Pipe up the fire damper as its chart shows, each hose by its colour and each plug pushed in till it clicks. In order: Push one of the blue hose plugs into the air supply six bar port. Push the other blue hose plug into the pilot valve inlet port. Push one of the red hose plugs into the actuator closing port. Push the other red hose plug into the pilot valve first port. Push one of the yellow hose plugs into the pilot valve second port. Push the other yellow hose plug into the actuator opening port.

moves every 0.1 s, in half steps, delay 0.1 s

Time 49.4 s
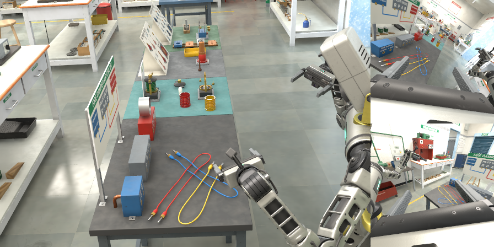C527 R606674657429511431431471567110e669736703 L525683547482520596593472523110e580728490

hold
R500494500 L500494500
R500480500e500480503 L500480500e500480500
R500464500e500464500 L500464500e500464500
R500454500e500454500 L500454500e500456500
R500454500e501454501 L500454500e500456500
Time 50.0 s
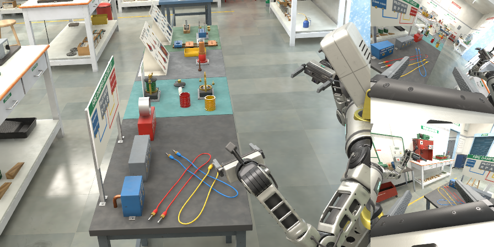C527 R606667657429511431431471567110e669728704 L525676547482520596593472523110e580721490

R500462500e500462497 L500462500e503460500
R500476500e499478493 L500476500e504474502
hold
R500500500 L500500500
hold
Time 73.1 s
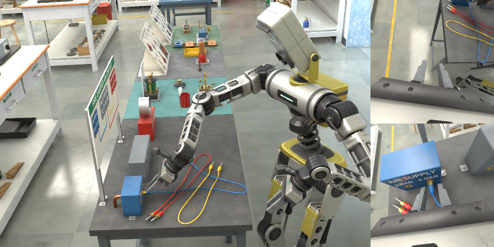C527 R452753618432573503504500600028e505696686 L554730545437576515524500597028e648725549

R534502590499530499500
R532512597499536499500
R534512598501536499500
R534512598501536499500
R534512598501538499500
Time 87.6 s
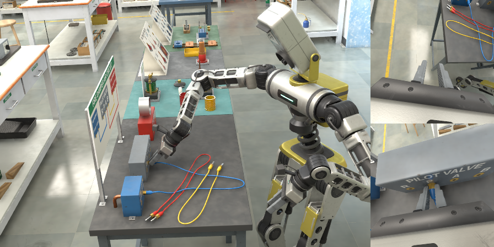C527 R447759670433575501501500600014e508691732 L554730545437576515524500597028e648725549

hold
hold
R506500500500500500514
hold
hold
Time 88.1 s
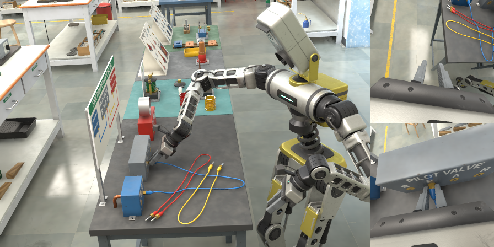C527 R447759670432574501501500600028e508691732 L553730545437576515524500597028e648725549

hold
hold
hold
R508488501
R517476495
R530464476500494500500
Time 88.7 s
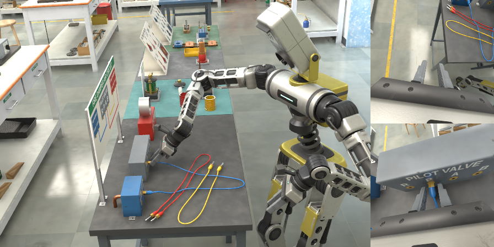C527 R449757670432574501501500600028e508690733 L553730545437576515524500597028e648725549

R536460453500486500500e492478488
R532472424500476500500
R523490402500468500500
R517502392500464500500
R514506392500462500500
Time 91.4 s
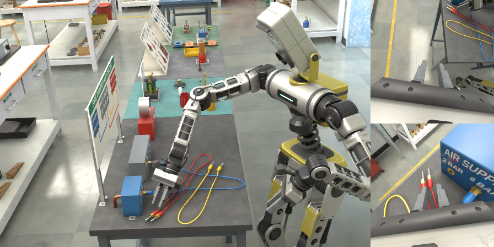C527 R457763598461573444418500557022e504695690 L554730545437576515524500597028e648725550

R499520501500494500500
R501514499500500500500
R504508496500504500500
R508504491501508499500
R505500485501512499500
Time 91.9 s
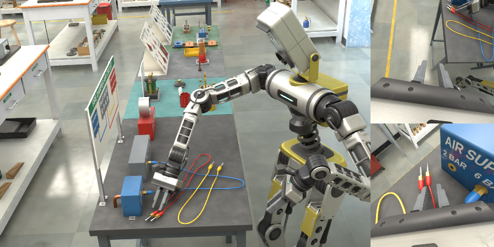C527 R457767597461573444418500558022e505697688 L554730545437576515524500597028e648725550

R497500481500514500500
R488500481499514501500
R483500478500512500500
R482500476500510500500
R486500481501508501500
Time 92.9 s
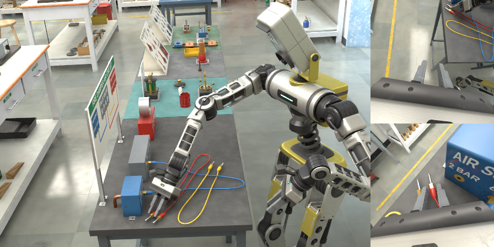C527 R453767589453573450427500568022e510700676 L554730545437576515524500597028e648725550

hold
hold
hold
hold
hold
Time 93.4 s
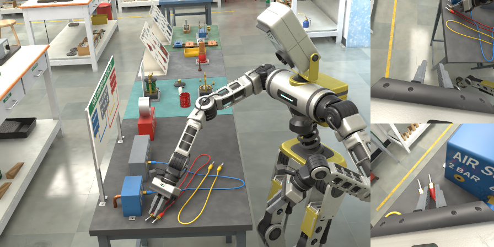C527 R453767589454573450427500568014e510700676 L554730545437576515524500597028e648725550

hold
R508492512500502500500
R517484525500504500500
R528472547500508500500
R541460565500512500500
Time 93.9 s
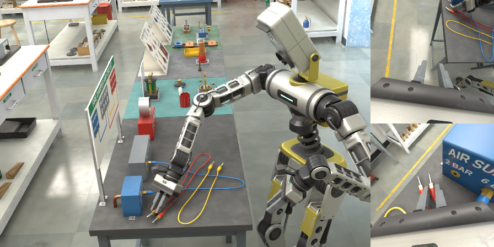C527 R457764595452573452429500571014e506696685 L554730545437576515524500597028e648725550

R545456578500514500500e476466591
R543460585500514500500e483466587
R529474597501516499500
R513488606501516499500
R503496609501514499500
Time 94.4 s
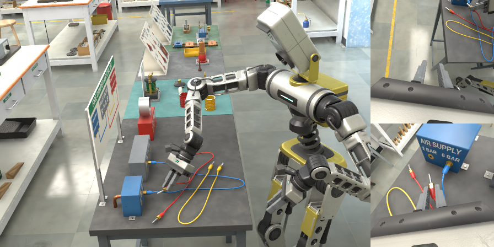C527 R466755620445573459440500580014e502690710 L554730545437576515524500597028e648725549

R502500611501514499500
R503500609500516500500e520490592
R503500609500516500500e526488589
R502498611501514499500e533490588
R502500611501514499500e539490586
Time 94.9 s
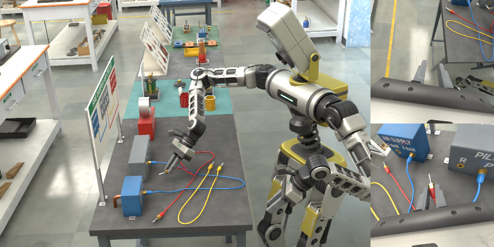C527 R467754647441573466450500587014e507688730 L554730545437576515524500597028e648725550

R503500609500514500500e545492581
R502498608500516500500e549490577
R503498609501516499500
R503498609500514500500
R503500609500514500500
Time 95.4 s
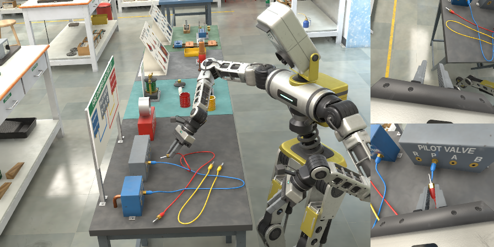C527 R468754680437573475464500593014e523685756 L554730545437576515524500597028e648725550

R503500609500514500500
R503498609501514499500
R503498609501516499500
R503498609500516500500
R503498609500514500500
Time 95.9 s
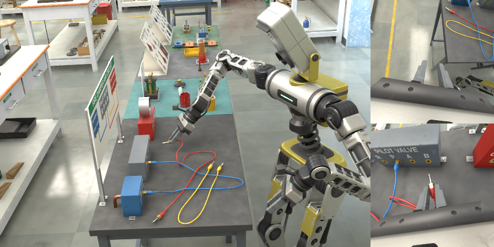C527 R469753710434574485478500598014e543681771 L554730545437576515524500597028e648725550

R503498609500514500500e570490531
R503498609500516500500e565494525
R503498609500516500500
R503498609501514499500
R504498611503514500500
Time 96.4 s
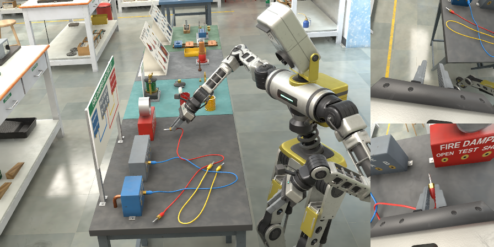C527 R470753740433574494491500600014e560678777 L554729545437576515524500597028e648725549

R503498609501514501500
R503498609500516500500
R499500608500514500500
R486508590500510500500
R469518568
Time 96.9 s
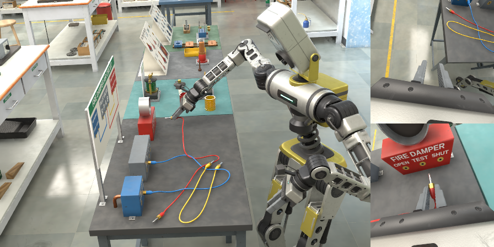C527 R469753769432574502504500600014e565672777 L554730545437576515524500597028e648725549

R461522540
R461522519
R468516507
R480512502
R490506501
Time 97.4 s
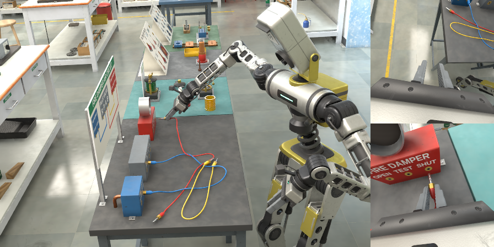C527 R460758774433574503504500600014e556674775 L554730545437576515524500597028e648725549

R496502501
hold
hold
hold
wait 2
R494500500500500497500
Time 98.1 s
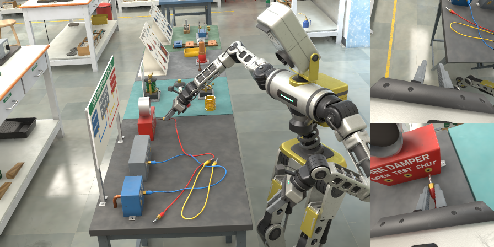C527 R459759774433574503504500600014e554674775 L554730545437576515524500597028e648725549

R487502501
R482502500500500497500
R477500501
R473500500
R470500500
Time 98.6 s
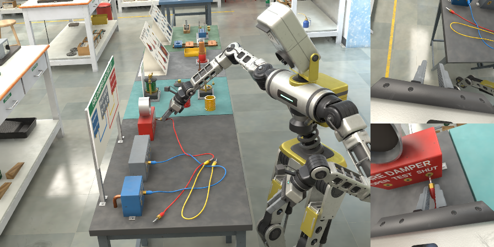C527 R454759774434575503504500600014e549676773 L554730545437576515524500597028e648725549

R469500501
R463498501
R467498499
R464498502
R472498501
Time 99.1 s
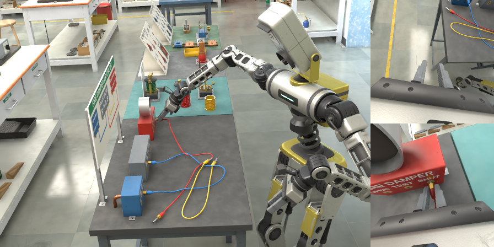C527 R449759774435576503504500600014e545679772 L554729545437576515524500597028e648725549

hold
R490498501
R497498500
R503498500
R507498499500500503500
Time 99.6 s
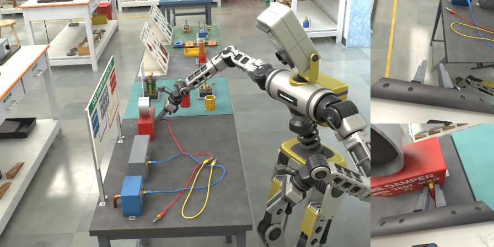C527 R449759774434575503504500600014e546678772 L553730545437576515523500597028e648725550

hold
hold
hold
hold
hold
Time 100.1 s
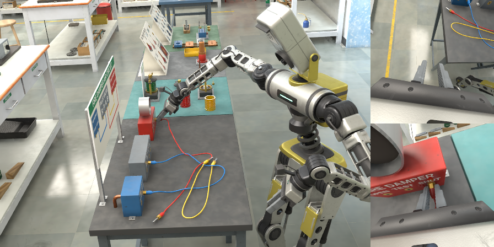C527 R449759774434575503504500600014e546678772 L553730545437577515524500597028e648725549

hold
hold
R507498499500500500514
hold
hold
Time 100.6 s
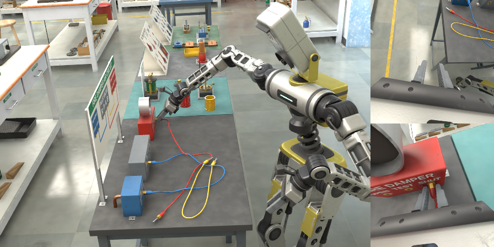C527 R450759774434575503504500600028e546678772 L554730545437576515524500597028e648725549

hold
R500502500
hold
hold
R507488499
R516476494
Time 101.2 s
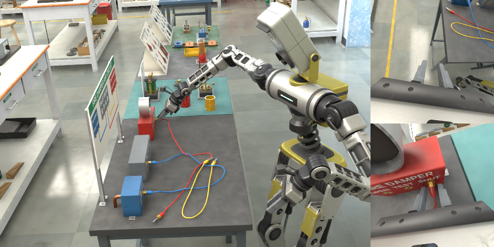C527 R450759774434575503504500600028e547677773 L554730545437576515524500597028e648725549

R524464473500498500500
R527464446499496499500
R519478419500490500500
R509498401500484500500
R504506393500482500500
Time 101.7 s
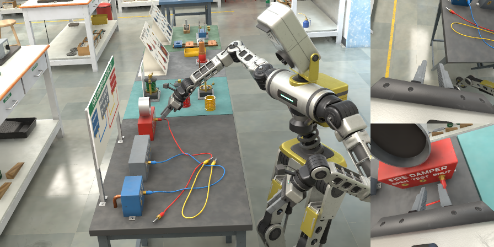C527 R456751761434575499499500600028e553674774 L554730545437576515524500597028e648725549

R502506391500482500500
R504506393500482500500
R504506393500482500500
R504506393499482501500
R504506393499482501500
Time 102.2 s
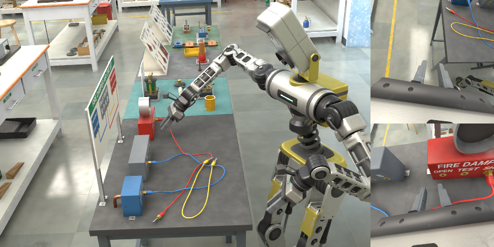C527 R457753731435575488482499598028e545678772 L554730545437576515524500597028e648725549

R505504394500482500500
R505504391500482500500
R504506393500482500500
R505506394500482500500
R505506394499482499500e449524460
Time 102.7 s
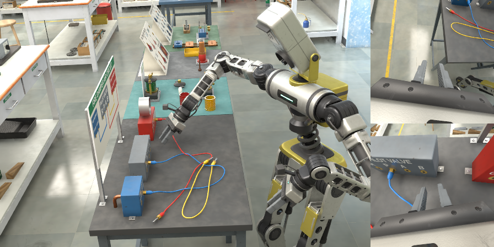C527 R458754704437574479467499594028e535684766 L554730545437576515524500597028e648725549

R505504391499482501500e447520456
R504504393499484501500e448522450
R505506394500484500500e450524446
R505506394500482500500e453520443
R508506394500482500500
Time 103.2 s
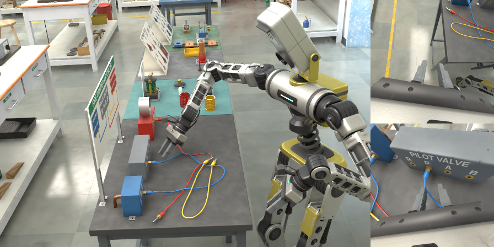C527 R459756672442574467451500587028e519692750 L554730545437576515524500597028e648725549

R505504394499482501500
R505504394499482501500
R505504394500482500500
R507504393500482500500e468512424
R507504393500482500500e471508419
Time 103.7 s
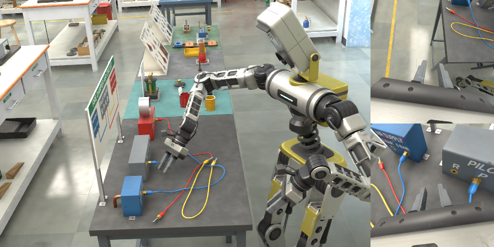C527 R461757643448574458437500577028e508697730 L554730545437577515524500597028e648725550

R506504396500482500500e476508415
R506504396499484501500e482508417
R505504394499484501500
R506506396500482500500
R506504398500482500500
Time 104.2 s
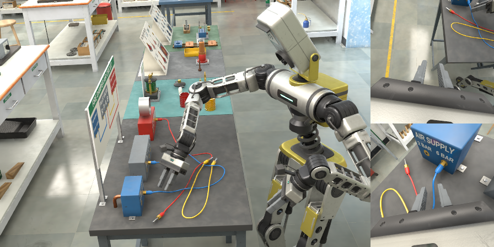C527 R462759613455574449425500566028e504699706 L554729545437577515524500597028e648725549

R506502410499486501500
R505502427497488500500
R503502452500492500500
R502500472499494501500
R501502486
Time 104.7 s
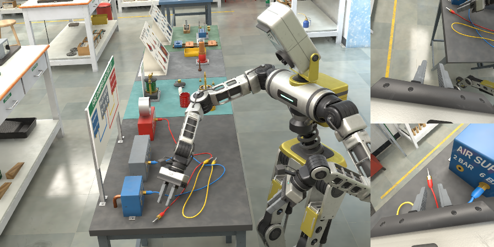C527 R463759594461574445418500557028e505700691 L554730545437577515524500597028e648725549

R500502494500500500500
hold
hold
hold
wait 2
R495510494
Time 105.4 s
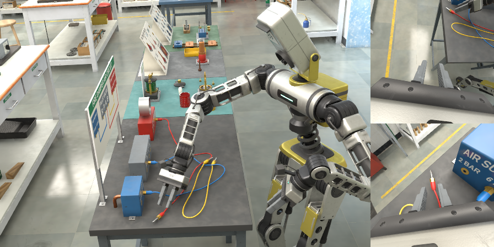C527 R464760592462573444417500556028e506701690 L554730545437576515524500597028e648725550

R488520487500502500500
R486528481
R484528479500502500500
R487524482
R491514487
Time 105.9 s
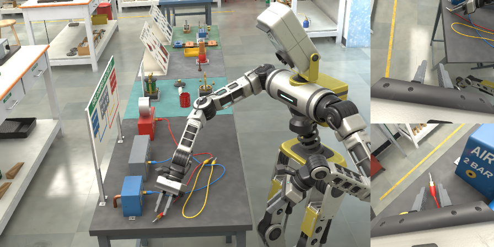C527 R460766588461574444418500557028e509704681 L554730545437576515524500597028e648725550

R495506494
hold
hold
R501500501500500500472
hold
hold
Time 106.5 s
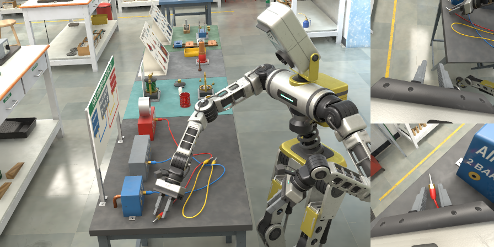C527 R460767587461573444418500557015e510704680 L554730545437576515524500597028e648725550

hold
hold
hold
R505490509500506500500
R511478522500512500500
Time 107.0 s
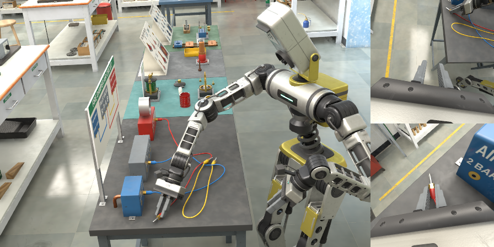C527 R460767587461573445418500558014e509704681 L554730545437576515524500597028e648725550

R519462542500518500500e477476552
R524450564500526500500
R520460586500530500500
R509476601500532500500
R503490609500534497500
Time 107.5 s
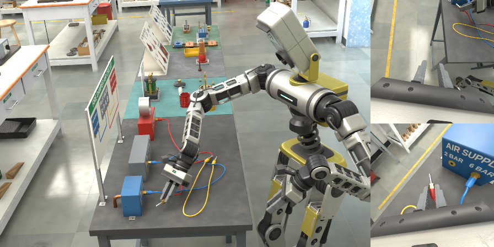C527 R464757601450573453431500572014e505700696 L554730545437576515524500597028e648725550

R499496610500534497500e499494578
R500498612501534499500
R499498613501534499500
R499498613501534499500
R500498615501534499500
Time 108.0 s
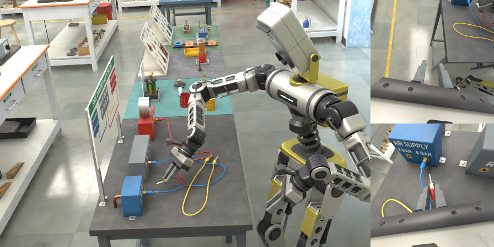C527 R465755634438573472460501592014e506699722 L554730545437576515524500597028e648725549

R501498613501532499500e520490568
R500498612501532499500e522486564
R500498612501534499500e525488561
R502498611500534500500e527486561
R495502603500528500500
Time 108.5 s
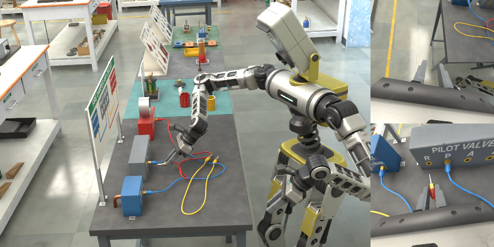C527 R465754665433574493490501600014e513696740 L554730545437576515524500597028e648725550

R487508591501520499500
R476516564501510499500
R471520536
R474518515501500501500
R483514505
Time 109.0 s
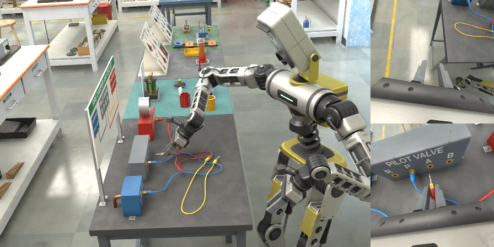C527 R460758683433574502503500600014e517695748 L554730545437576515524500597028e648725549

R492508499
hold
hold
R500500500
hold
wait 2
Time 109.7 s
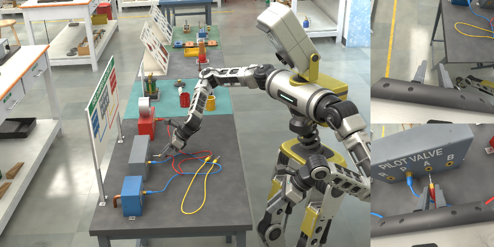C527 R458759684433574502503500600014e517695747 L554730545437576515524500597028e648725549

hold
hold
R494498500499500499500
R490498501
R483498502500500497500
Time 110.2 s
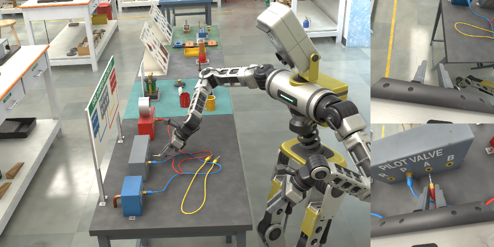C527 R457759684433574502503500600014e517695747 L554730545437576515524500597028e648725549

R479498500
R476498500
R477500501
R476500500
R474500501
